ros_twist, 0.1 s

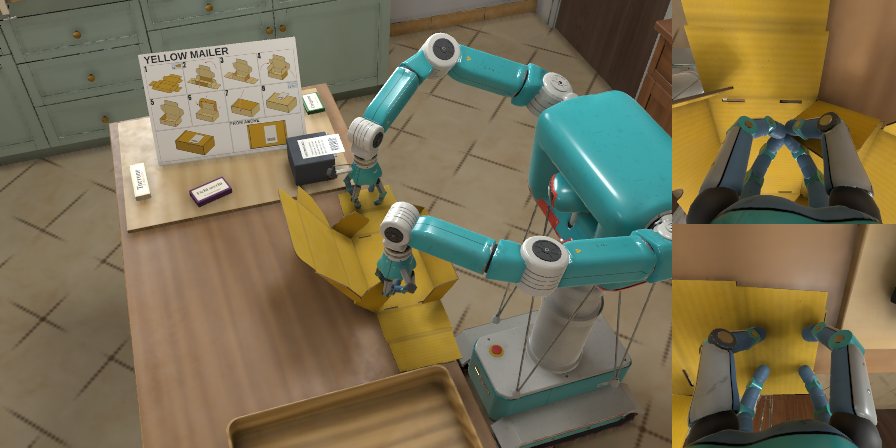R 567 -244 15, 0 0 -100, -73 -69 0, 55, tips 0 -34 123, 34 0 123, 0 34 123, -34 0 123. L 606 96 57, 1 1 -100, 72 70 2, 4, tips 0 11 117, 6 0 115, 0 -7 116, -7 0 116. Base. Camera 986 1001 1329, -18 -66 -73, -96 28 -2

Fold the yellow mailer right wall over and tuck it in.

right_twist: {linear: {x: 0.000, y: 0.000, z: 0.000}, angular: {x: 0.00, y: 0.00, z: 0.00}}
right_gripper: {position: 0.056}
right_thumb: {thumb_x: 0.000, thumb_y: 0.000, thumb_z: 0.000}
right_index: {index_x: 0.000, index_y: 0.000, index_z: 0.000}
right_middle: {middle_x: 0.000, middle_y: 0.000, middle_z: 0.000}
right_ring: {ring_x: 0.000, ring_y: 0.000, ring_z: 0.000}
left_twist: {linear: {x: 0.025, y: -0.006, z: -0.026}, angular: {x: 0.09, y: 0.07, z: 0.19}}
left_gripper: {position: 0.011}
left_thumb: {thumb_x: 0.000, thumb_y: 0.000, thumb_z: 0.000}
left_index: {index_x: 0.003, index_y: 0.000, index_z: 0.014}
left_middle: {middle_x: 0.000, middle_y: -0.004, middle_z: 0.015}
left_ring: {ring_x: -0.003, ring_y: 0.000, ring_z: 0.014}
cmd_vel: {linear: {x: 0.000, y: 0.000}, angular: {z: 0.00}}
